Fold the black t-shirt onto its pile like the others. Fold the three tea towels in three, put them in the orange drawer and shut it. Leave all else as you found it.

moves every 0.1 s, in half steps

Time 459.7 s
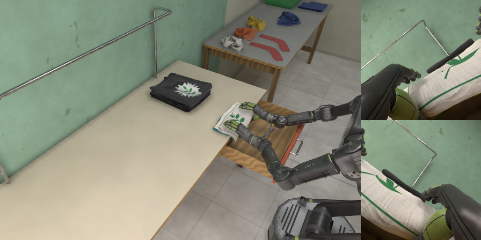C540 R617794626425554538452416525096t515488623i521606624m504606625r487606622l472604602e740777612 L591795586433555551543584467096t515513623i521396625m504394625r487393622l472396602e638772478

R501498499
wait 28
R503496497t500506501i500495501m500496500r500496500l500498502 L503496497t500493502i500503501m500504500r500504500l500502501
R504494496t500516501i500484501m500488500r500488500l500491505 L504494496t500483502i500512501m500512500r500512500l500509505
R504494496t500516501r500488500 L504494496t500484501l500508504
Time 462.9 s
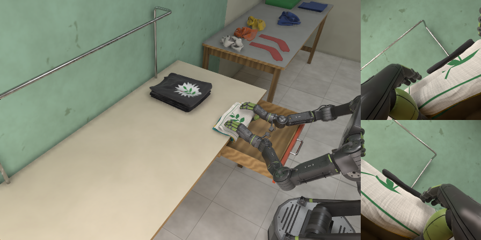C540 R617793626425554538452416525084t515498624i521595626m504599625r487598622l472599605e740777612 L591794585433555551543584467084t515502625i521405627m504401625r487401622l472401605e638772477

R504494496t500513500i500488500m500488500r500488500l501490504 L504494496t500489500i500509499m500512500r500511500l500506503
R504494496t500513500i500488500m500488500r500488500l501489503 L504494496t500491499i500508499m500512500r500512500l501508503
R506494497t500507500i500494500m500488500r500488500l500491502 L504494496t500490500i500510500m500512500r500512500l501508503
R506494497t500507500i500495500m500489500r500494500l500492501 L504494496t500494500i500510500m500511500r500511500l500510502
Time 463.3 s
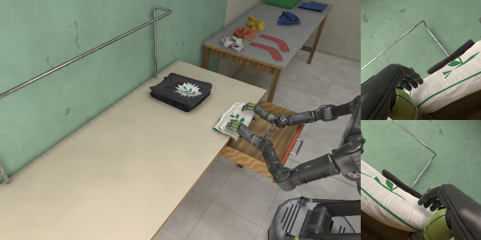C540 R618793626425554538452416525058t515510624i521583625m504584625r487584622l472586609e741777613 L592794585433555551543584467061t516491624i521416626m504416625r487415622l473411609e638772476

R504492496t500501500i500497500m500495500r500495500l500495500e501494507 L504494496t499500500i500505500m500505500r500505500
R506492495t500503500i500498500m500500499r500494500l500494500 L504492496t499499500i500499500m500500499r500505500l500506500
R506490495t501516498i500492499m500498499r500494500l500495500 L506490495t500488499i500504499m500501499r500504500l500506499
R504492496t502528496i499487499m500495499l500497500 L506492495t501473497i500511499m500505499
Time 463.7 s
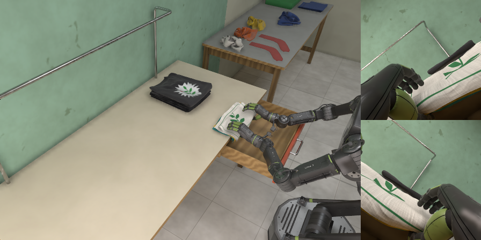C540 R619792625425554538452416525049t515515624i521577625m504580625r487578622l473579609e742777614 L593793584433555551544584467056t515491624i521421625m504419625r488422622l473420609e638772476

R503492497i499488498m500493499r500497500l500498500 L504492496t503460491i500518497m500510498
R501492499t499496501i500505501m500500501r500503500l500503500 L503488497t503461490i500516497m500510498r500503500l500502500
R500488500t499491501 Lt500502500i500491501m500497501r500498500l500496500
R501486499t498490500 L496482501t499509501r500497500
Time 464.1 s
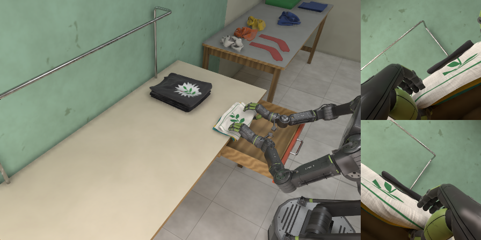C540 R620791625425554538452416525048t515515625i521578626m504578625r487579622l472581609e742776614 L594793583434555551544583467040t516482624i521429624m504425624r488423622l472420609e638773474

R503494497t499494500 L497482500t498510501i500484502
R504496496t500499500 L500492497i500495501l500499500
R506494495t500502500 L504494496i500499500
R504492496 L506494495i500502500
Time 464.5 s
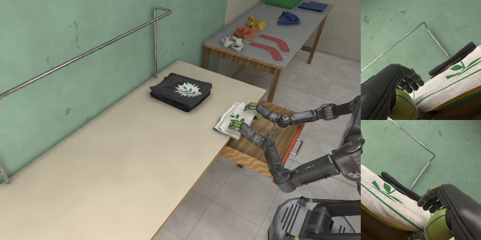C540 R620790624425554538452416525052t515513625i521579626m504579626r487580622l472582609e743776614 L594791583433555551543584467054t515489624i521420626m504421625r487420622l472418609e638772474

R504492496 Lt500498500
L503496497t500497500
Rt500501500
L501498499t500498500
R501498499
Rt500505500i500495500m500495500r500495500l500495500 Lt500495500i500505500m500505500r500505500l500506500
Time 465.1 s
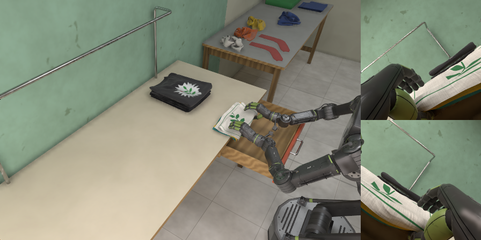C540 R621790624425554538452416525050t515514624i521579626m504579626r487580622l472582609e743776614 L595790583433555551543584467051t515487625i521421626m504421625r487420622l472418609e638772474

R503494497 L503494497t500495500
R503490497t500505500i500494500m500495500r500495500l500495500 L504490496t500495500i500505500m500505500r500505500l500506500
R506488497t500505500i500494500m500495500r500495500l500495500 L504490496t500495500i500506500m500505500r500505500l500506500
R504488496i500494500m500495500r500495500l500495500 L504490496t500496500i500506500m500505500r500506500l500506500
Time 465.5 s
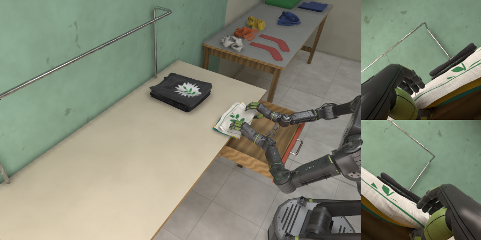C540 R621788624425554539452416525039t515519625i521572626m504573626r487574622l472575609e744776615 L595789583433555551543584467040t515481625i521427626m504427625r488426622l472425609e638772473

R504490496t500504500i500494500m500495500r500495500l500495500 L504490496t500495500i500506500m500505500r500506500l500506500
R504490496t500505500i500493500m500495500r500495500l500495500 L504488496t500495500i500506500m500505500r500506500l500505500
R504488496t500505500i500493500m500495500r500495500l500495500 L504488496t500495500i500506500m500505500r500506500l500505500e494494500
R504488496t500505500i500493500m500494500r500495500l500495500 L504490496t500495500i500506500m500505500r500506500l500505500e494494500
